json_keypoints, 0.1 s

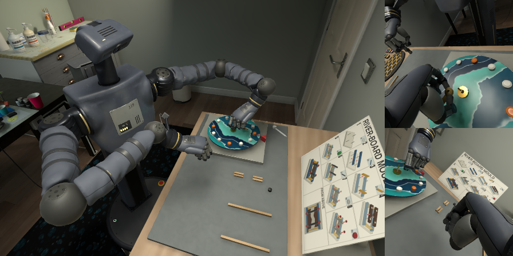R 432 111 132, 15 26 -95, 68 67 29, 0, tips 21 44 80, 17 47 124, 6 44 74, -10 40 66, -22 39 60. L 404 369 93, -9 3 -100, 29 96 0, 6, tips 17 -32 106, 18 -60 108, 6 -45 63, -10 -43 56, -22 -42 51. Base. Camera 816 -305 742, -56 53 -64, 72 69 -5
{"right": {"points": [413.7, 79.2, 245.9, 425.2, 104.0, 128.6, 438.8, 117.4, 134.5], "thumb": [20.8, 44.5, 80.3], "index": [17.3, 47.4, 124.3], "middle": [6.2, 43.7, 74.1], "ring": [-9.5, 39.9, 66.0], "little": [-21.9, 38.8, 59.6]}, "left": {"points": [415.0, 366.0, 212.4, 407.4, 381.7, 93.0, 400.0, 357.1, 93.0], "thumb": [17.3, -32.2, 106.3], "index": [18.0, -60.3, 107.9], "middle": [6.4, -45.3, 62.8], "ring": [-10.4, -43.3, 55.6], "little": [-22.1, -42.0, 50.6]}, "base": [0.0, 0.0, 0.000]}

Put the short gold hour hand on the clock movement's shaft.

{"right": {"points": [413.4, 79.3, 246.0, 425.0, 104.0, 128.7, 438.6, 117.5, 134.6], "thumb": [20.7, 44.6, 80.4], "index": [17.0, 47.4, 124.8], "middle": [6.2, 43.4, 74.3], "ring": [-9.5, 40.0, 65.9], "little": [-22.1, 38.8, 60.1]}, "left": {"points": [396.4, 372.6, 213.9, 387.5, 385.5, 94.5, 381.6, 366.4, 94.6], "thumb": [17.0, -35.1, 104.2], "index": [19.2, -53.4, 104.7], "middle": [6.4, -44.6, 62.7], "ring": [-10.7, -43.5, 55.5], "little": [-21.6, -42.0, 50.5]}, "base": [-0.1, 0.0, 0.000]}
